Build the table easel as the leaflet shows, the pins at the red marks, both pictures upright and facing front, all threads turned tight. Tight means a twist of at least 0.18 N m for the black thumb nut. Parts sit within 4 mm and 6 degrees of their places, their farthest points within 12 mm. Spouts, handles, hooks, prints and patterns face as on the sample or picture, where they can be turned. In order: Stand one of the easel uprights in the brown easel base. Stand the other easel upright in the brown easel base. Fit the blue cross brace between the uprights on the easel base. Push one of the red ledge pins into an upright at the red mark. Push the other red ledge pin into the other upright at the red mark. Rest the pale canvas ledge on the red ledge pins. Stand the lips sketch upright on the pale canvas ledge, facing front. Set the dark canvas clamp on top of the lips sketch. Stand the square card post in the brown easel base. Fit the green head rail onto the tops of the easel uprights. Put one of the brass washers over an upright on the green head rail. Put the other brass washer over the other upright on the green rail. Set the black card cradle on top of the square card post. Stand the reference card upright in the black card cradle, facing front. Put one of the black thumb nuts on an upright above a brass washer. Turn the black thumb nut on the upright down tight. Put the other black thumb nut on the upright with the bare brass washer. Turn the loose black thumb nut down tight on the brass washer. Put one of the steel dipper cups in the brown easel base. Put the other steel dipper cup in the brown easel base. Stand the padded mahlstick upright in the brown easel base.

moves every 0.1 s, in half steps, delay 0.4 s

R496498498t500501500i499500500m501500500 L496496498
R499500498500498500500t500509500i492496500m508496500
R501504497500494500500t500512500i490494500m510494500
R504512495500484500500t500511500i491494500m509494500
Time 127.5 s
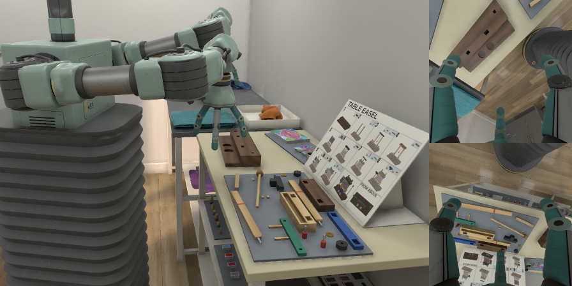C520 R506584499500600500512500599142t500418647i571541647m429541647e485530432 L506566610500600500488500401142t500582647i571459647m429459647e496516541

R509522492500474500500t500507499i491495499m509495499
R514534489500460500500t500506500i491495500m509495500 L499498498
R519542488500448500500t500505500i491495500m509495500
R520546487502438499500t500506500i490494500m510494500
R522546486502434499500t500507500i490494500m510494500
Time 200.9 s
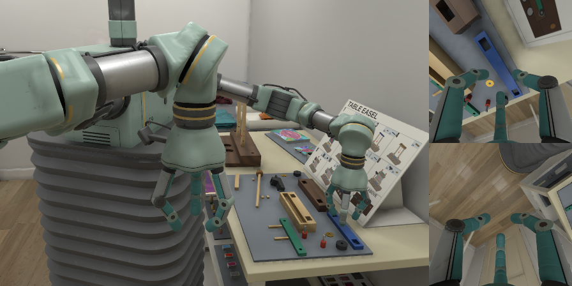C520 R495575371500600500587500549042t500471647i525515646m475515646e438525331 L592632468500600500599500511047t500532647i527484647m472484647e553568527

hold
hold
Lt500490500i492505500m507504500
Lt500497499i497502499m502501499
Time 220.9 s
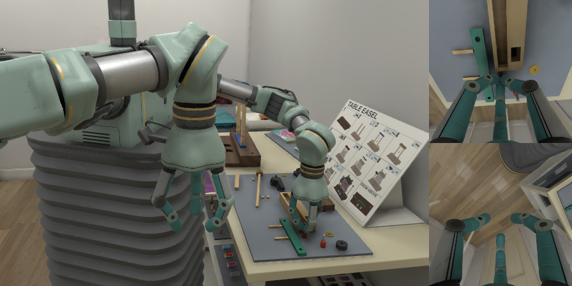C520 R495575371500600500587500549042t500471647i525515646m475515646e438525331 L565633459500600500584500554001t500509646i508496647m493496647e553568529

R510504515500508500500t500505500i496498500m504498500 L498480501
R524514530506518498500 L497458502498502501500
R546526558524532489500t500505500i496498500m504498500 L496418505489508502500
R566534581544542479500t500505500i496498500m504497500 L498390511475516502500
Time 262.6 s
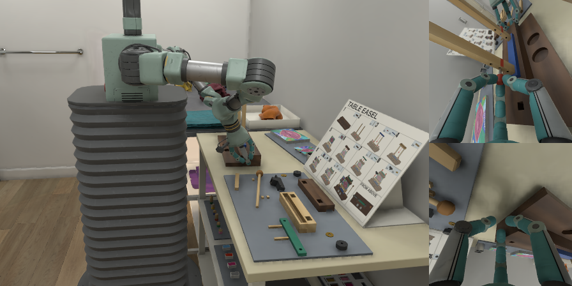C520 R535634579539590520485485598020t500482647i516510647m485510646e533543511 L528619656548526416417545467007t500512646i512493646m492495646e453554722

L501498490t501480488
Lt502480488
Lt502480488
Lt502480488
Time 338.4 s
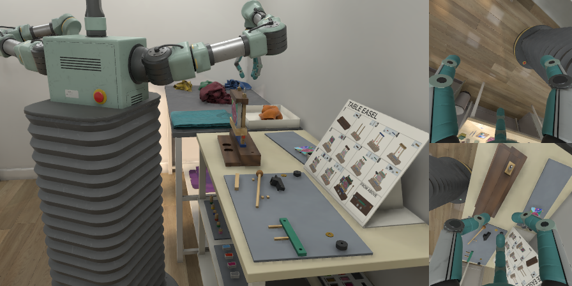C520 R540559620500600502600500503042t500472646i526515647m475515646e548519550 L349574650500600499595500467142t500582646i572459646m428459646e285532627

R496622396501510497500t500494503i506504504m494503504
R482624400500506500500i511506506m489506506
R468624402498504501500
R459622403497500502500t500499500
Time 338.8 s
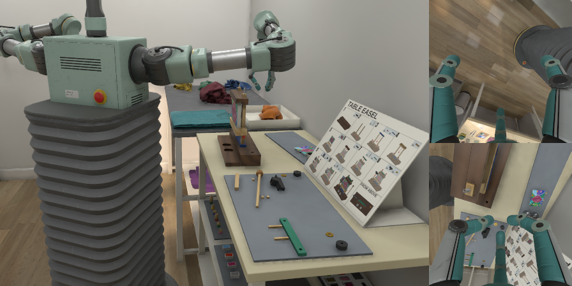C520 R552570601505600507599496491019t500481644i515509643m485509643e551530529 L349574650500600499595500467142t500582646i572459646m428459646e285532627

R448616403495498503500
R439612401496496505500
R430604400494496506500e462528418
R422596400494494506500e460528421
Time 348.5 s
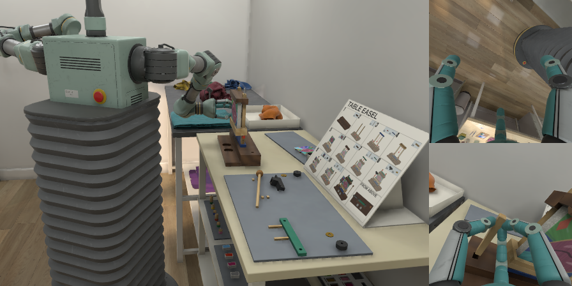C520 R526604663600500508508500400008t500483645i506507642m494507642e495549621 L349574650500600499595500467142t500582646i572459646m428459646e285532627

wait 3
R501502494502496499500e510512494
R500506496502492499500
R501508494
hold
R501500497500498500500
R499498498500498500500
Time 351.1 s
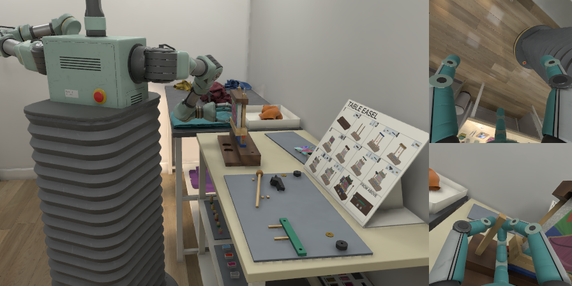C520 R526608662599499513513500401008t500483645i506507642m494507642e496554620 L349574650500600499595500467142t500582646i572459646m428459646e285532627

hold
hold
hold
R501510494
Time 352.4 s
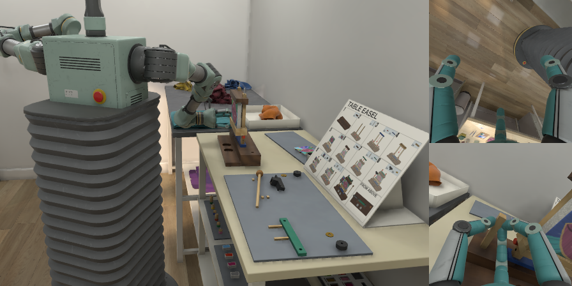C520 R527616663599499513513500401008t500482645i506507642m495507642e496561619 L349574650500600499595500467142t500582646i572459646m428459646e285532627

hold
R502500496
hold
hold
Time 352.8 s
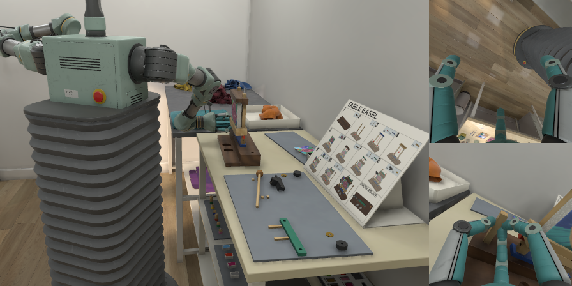C520 R527620663599499513513500401007t500482645i506507642m495507642e495566618 L349574650500600499595500467142t500582646i572459646m428459646e285532627

hold
Rt500511495i493493495m506493495
Rt500504499i497498499m502498499
Rt500499500i501500500m499500500
Rt500498500i502501500m498501500
Rt500497500i503501500m497501500
Ri502501500
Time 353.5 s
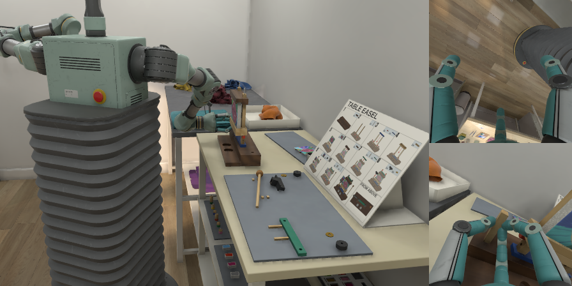C520 R527620663599499513513500401008t500482646i507507642m495507642e495567618 L349574650500600499595500467142t500582646i572459646m428459646e285532627

Rm498501500
Rt500501499
Rt500501500i505502502m494502502
Rt500499500i507502502m492502503
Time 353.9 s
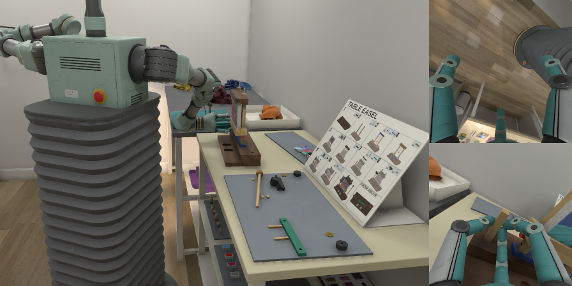C520 R527621663599499513513500401014t500479646i509508643m492508642e495567618 L349574650500600499595500467142t500582646i572459646m428459646e285532627

Rt500498501i508502503m492502504
Rm494501503
Ri504501501
Rm498501500
R500498496m498501500
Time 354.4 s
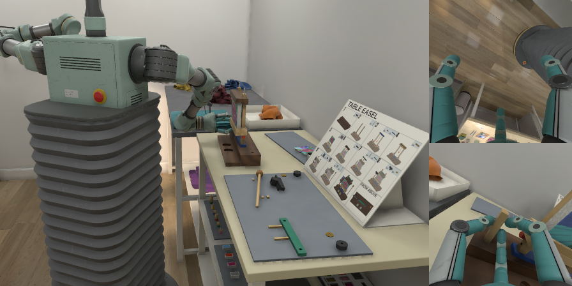C520 R527620663599499513513500401022t500478646i515510645m486510644e495567618 L349574650500600499595500467142t500582646i572459646m428459646e285532627

R490496495499500506500
R473492491498500515500m498501501
R445486485502502532500m497500501
R418480472509504551500m499500500
R402476453524510568500
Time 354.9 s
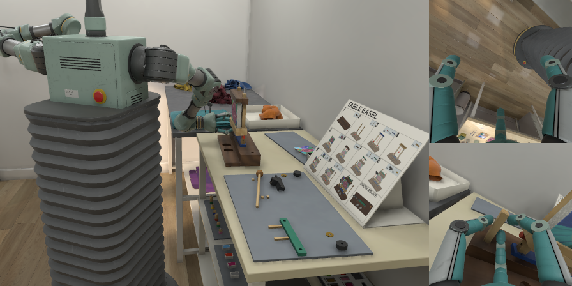C520 R527620663599499513513500401028t500477647i519511646m482511646e495567618 L349574650500600499595500467142t500582646i572459646m428459646e285532627

R399472434544516576500
R411474419558526579500i500500501e559406484
R428476413563536581500e577424468 Le504494502
R446482411561542582500e598448449
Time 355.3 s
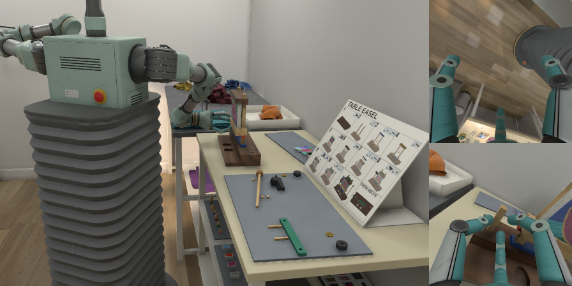C520 R520620661598513512512503401030t500477647i520511646m480512647e495560619 L349574650500600499595500467142t500582646i572459646m428459646e285532627

R460482411557548582500e613466428
R472486411554552584500e627484410
R482488412548556583500e633500389 Le502504503
R491490411545560583500
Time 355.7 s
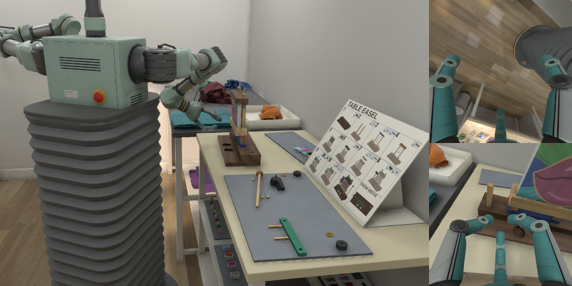C520 R504617650586550512495532405030t500477647i520511647m480512646e503544618 L349574650500600499595500467142t500582646i572459646m428459646e285532627

R499494408538564582500
R507496406534568583500
R514496403526570583500
R522498401521574581500
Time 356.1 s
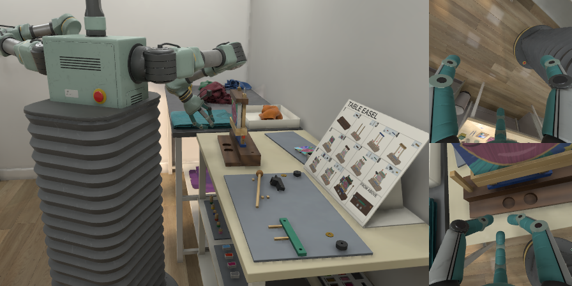C520 R497616637558580513452547426030t500477647i520511647m480512646e522539605 L349574650500600499595500467142t500582646i572459646m428459646e285530627

R528500395512578582500
R536502389505584579500
R544504382497588578500
R552506372491596567500
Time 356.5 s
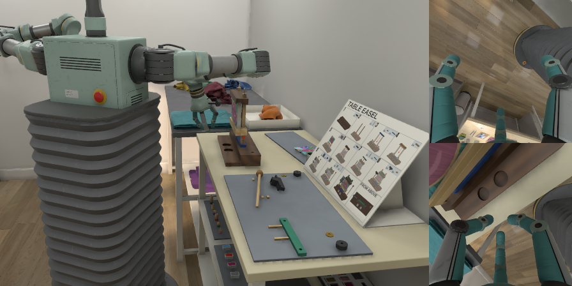C520 R496616622522596517412527460030t500477647i520511647m480512646e542543578 L349574650500600499595500467142t500582646i572459646m428459646e285531627

R561506362483604556500
R569508354476610541500
R571510351471612533500
R574512351468608528500e435454338
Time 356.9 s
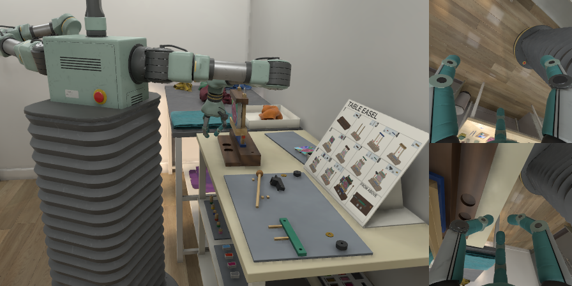C520 R500616605486597520401485505030t500477647i520511647m480512646e552546539 L349574650500600499595500467142t500582646i572459646m428459646e285531627

R576512352468604525500e426456353
R578512354468600520500e423456371
R579512352467598519500e424454392
R578514351467594516500e428452413
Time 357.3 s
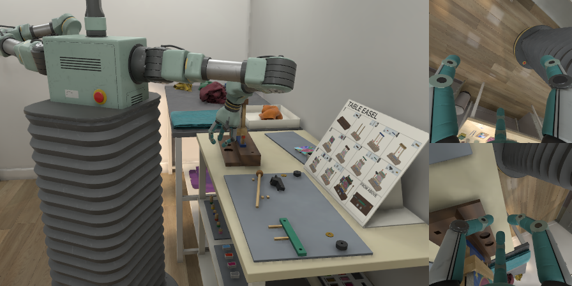C520 R510618582473593524429464560030t500477647i520511647m480512646e546540504 L349574650500600499595500467142t500582646i572459646m428459646e285531627

R578512354468592513500e434452430
R576514352469590510500e440454443
R575512353469588508500e449458457
R573512350471586507500e453464463
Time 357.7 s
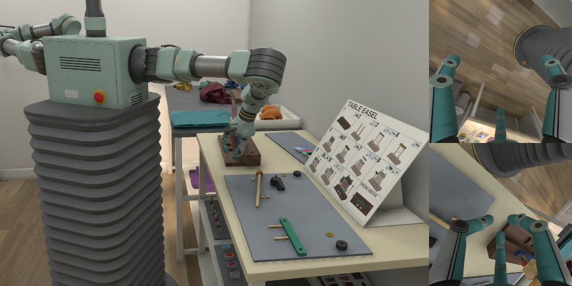C520 R522620558474594523480472594030t500477647i520511647m480512646e533533482 L349574650500600499595500467142t500582646i572459646m428459646e285531627

R570510349473582503500e457466470
R564512348474580500500e460470474
R562510347475578497500e464476478
R558510345475576494500
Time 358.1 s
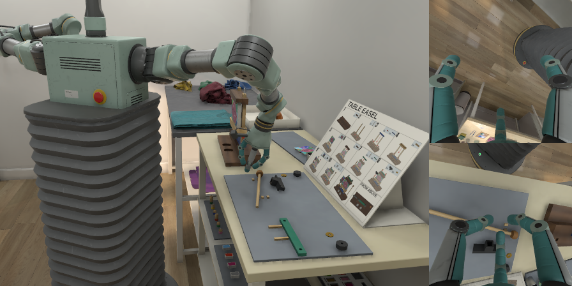C520 R535623534478596519531489594030t500477647i520511647m480512646e522525471 L349574650500600499595500467142t500582646i572459646m428459646e285531627

R554510343479572492500
R547510342479568490500
R540508342481564488500
R532506352483558487500
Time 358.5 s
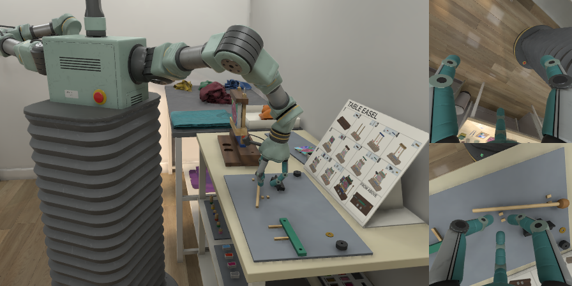C520 R545625509484598514570502571030t500477647i520511647m480512646e515521467 L349574650500600499595500467142t500582646i572459646m428459646e285531627

R524504366487548487500
R516502395491536489500
R509502425493524493500
R503500456495514496500e486508490
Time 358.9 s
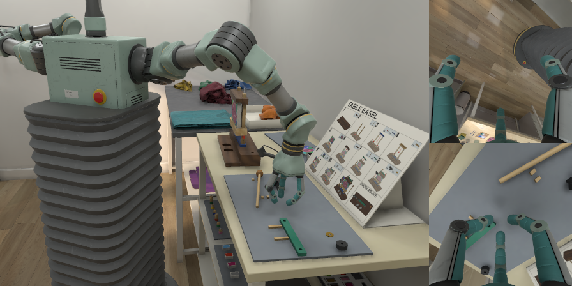C520 R554627484492599507593505538030t500477647i520511647m480512646e511519464 L349574650500600499595500467142t500582646i572459646m428459646e285531628

R500500478
R499498491499502498500
hold
hold
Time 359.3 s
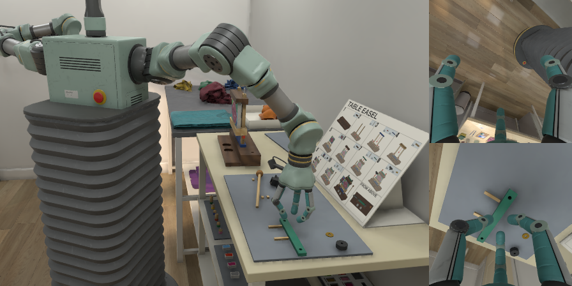C520 R557628464499600502599501514030t500477647i520511647m480512646e507520461 L349574650500600499595500467142t500582646i572459646m428459646e285531628

hold
hold
hold
R498498501
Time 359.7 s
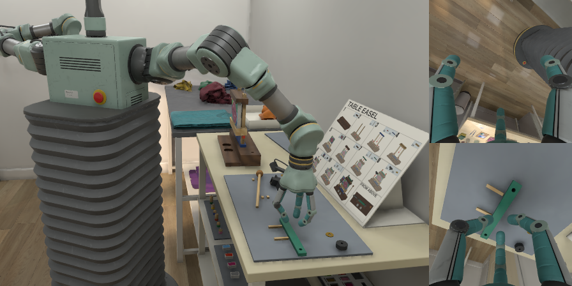C520 R557628462500600500599500512030t500477647i520511647m480512646e506521460 L349574650500600499595500467142t500582646i572459646m428459646e285531628

R497498502
hold
R498498501
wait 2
Rt500497501i503502501m498501501
Rt500483505i515509504m486508505
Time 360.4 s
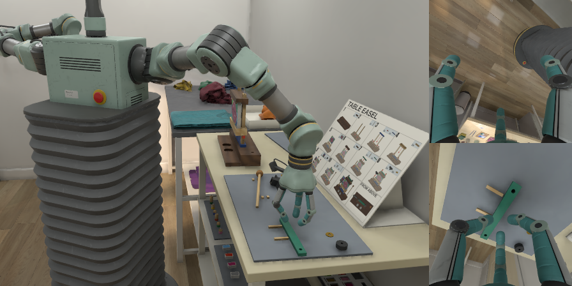C520 R557628462500600500599500512030t500477647i520511647m480512646e506521460 L349574650500600499595500467142t500582646i572459646m428459646e285531628

Rt500463505i533519504m467519505
Rt500453500i543525500m457525500
Rt500461495i536521495m464521495
Rt500477494
Rt500490497
Rt500496499
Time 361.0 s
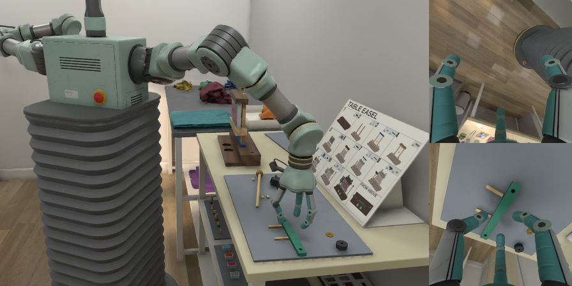C520 R557628462500600500599500512065t500458652i535520651m465520652e506521460 L349574650500600499595500467142t500582646i572459646m428459646e285531628

hold
hold
Rt500513500i493496500m507496500
Ri489494500m510494500
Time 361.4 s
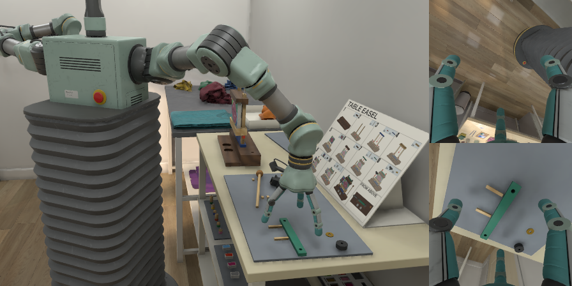C520 R557628462500600500599500512142t500419647i569540647m431540647e506521460 L349574650500600499595500467142t500582646i572459646m428459646e285531628

Rt500511500i490494500m509495500
Rt500507499i491494499m509495499
Rt500505500i490494500m509495500
Rt500505500i490494500m509495500
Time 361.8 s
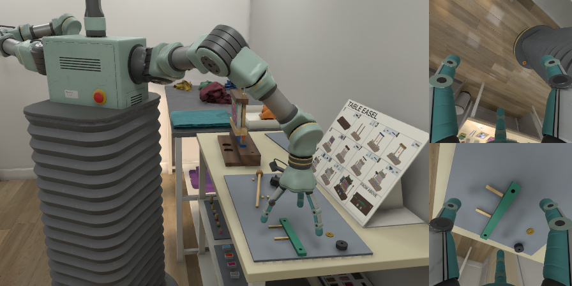C520 R557628462500600500599500512142t500421647i569540647m432540647e506521460 L349574650500600499595500467142t500582646i572459646m428459646e285531628

Rt500505500i489494500m510494500
Rt500507500i490494500m510494500
Rt500508500i489494500m510494500
Rt500509500i489494496m510494498
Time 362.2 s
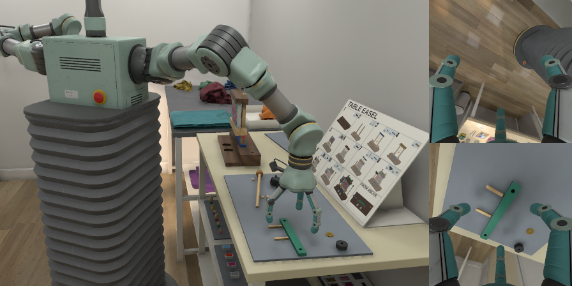C520 R557628462500600500599500512112t500435647i555531646m445532647e506521460 L349574650500600499595500467142t500582646i572459646m428459646e285531628

Rt500509499i490494491m510494493
Rt500508500i489493487m510494489
Rt500510497i491495490m511494488
Rt500512492i497498494m504498494
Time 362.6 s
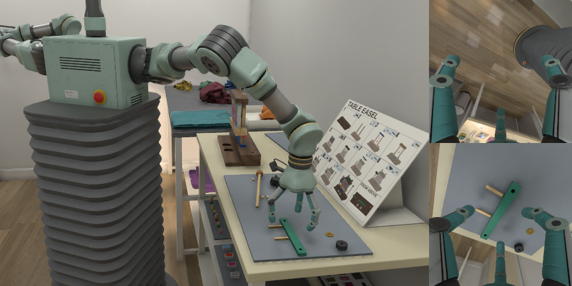C520 R557628462500600500599500512088t500443647i542524647m456525647e506521460 L349574650500600499595500467142t500582646i572459646m428459646e285531628

Rt500512490i498499499m503498497
Rt500512490m502499499
Rt500511497i492496497m507496496
Rt500497503i499500500m501499500
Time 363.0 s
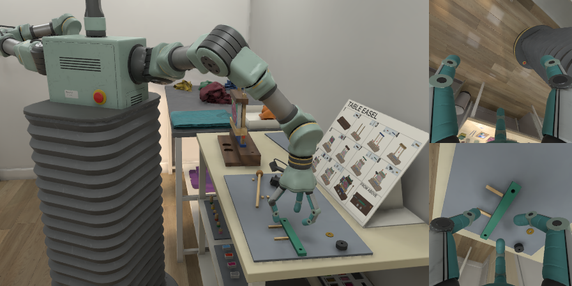C520 R557628462500600500599500512058t500454646i528516634m470517636e506521460 L349574650500600499595500467142t500582646i572459646m428459646e285531628

Rt500498499m499500500
Rt500500496m498501501
Rt500504496i498499499m503499499
Rt500508496i488493493m513493493
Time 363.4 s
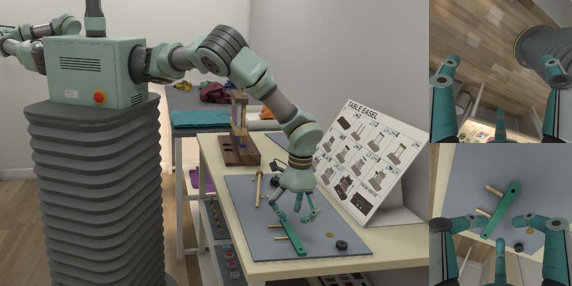C520 R557628462500600500599500512042t500470635i524514632m475515632e506521460 L349574650500600499595500467142t500582646i572459646m428459646e285531628

Rt500500499i501500500m499500500
Rt500499500
hold
hold
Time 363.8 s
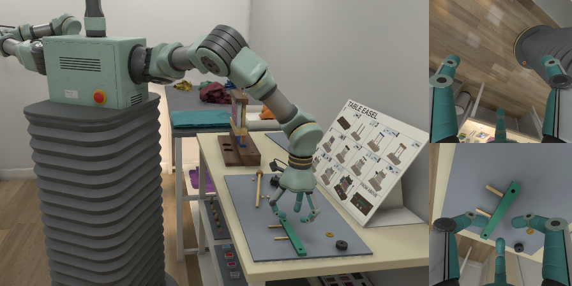C520 R557628462500600500599500512042t500470633i524514632m475514632e506521460 L349574650500600499595500467142t500582646i572459646m428459646e285531628

R499516498
R499536498
R502560499
R502570499
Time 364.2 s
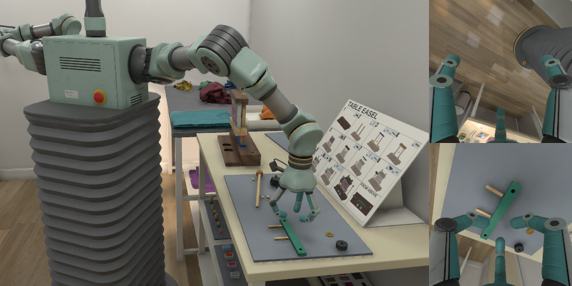C520 R557628462500600500599500512040t500471632i524514632m475514632e506521460 L349574650500600499595500467142t500582646i572459646m428459646e285531628

R502564499
R500548500
R500526500
hold
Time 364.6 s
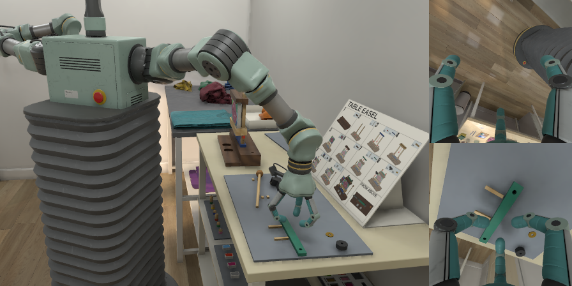C520 R557633462500600500599500512042t500471632i525514632m474514632e507524460 L349574650500600499595500467142t500582646i572459646m428459646e285531628

R499502498
hold
hold
hold
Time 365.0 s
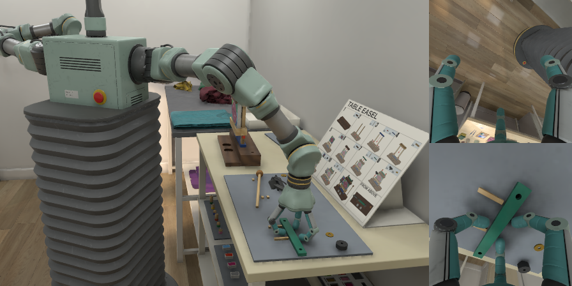C520 R558642462500600501599500512042t500471632i525514632m474514632e510531461 L349574650500600499595500467142t500582646i572459646m428459646e285531628

Rt500510500i493496500m507496500
Rt500513500i490494500m510495500
Rt500510500i490495500m510495500
Rt500499498i500499498m500500498
Rt500501496i499497496m501497496
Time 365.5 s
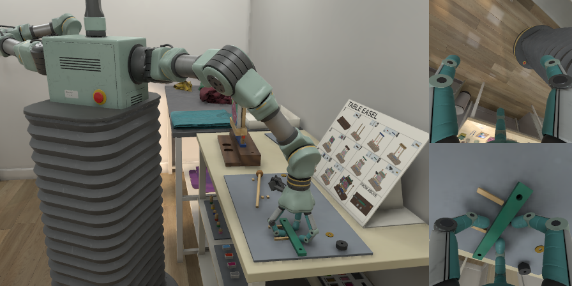C520 R558642462500600500599500512041t500472632i525514632m475514632e510532461 L349574650500600499595500467142t500582646i572459646m428459646e285531628

Rt500503496i497496495m502496495
Ri497497498m502496498
Rt500506498i496496498m503496499
hold
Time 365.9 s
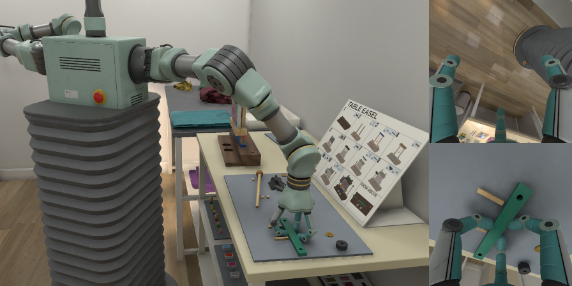C520 R557642462500600500599500512029t500477633i518512632m481512632e510532461 L349574650500600499595500467142t500582646i572459646m428459646e285531628

Rt500506498i497495499m503495499
Rm503495498
hold
R499494498
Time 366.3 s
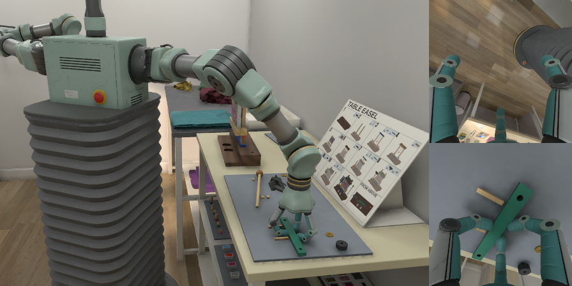C520 R558642462500600500599500512026t500478632i517511631m482511631e510532461 L349574650500600499595500467142t500582646i572459646m428459646e285531628

R497480499
R499460503i499494497
R510432515
R524412537497500499500
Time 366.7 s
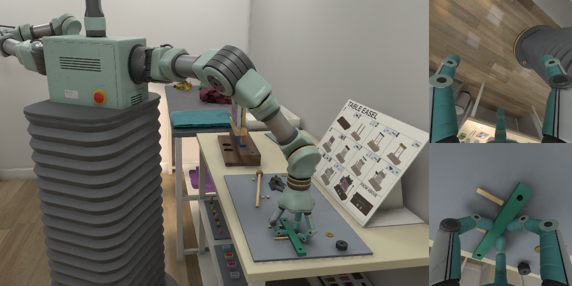C520 R558642462500600500599500512026t500478632i516511632m483511631e510532461 L349574650500600499595500467142t500582646i572459646m428459646e285531628

R544412574m501495498
R559424607497502502500
R560436632
R552440642498502504500e562456572
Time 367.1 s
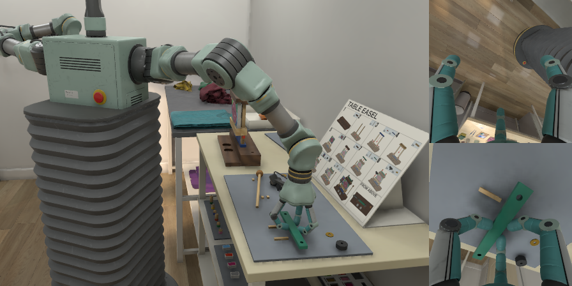C520 R558636463500600500599500512026t500478632i517511631m483511631e509528461 L349574650500600499595500467142t500582646i572459646m428459646e285531628

R536436646e552458567
R524432646498500501500i500494498m500494498e542458563
R514430645498500501500e537458562
R508428647e534462561
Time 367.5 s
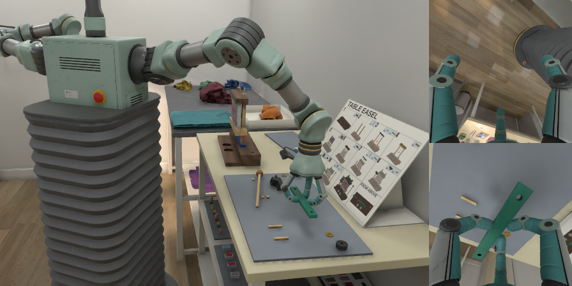C520 R568623480499600498599501511026t500478632i517511631m483511631e517517469 L349574650500600499595500467142t500582646i572459646m428459646e285531628

R502430648e531468561
R497428649e529470560
R491428650500502500500e529476560
R486428649
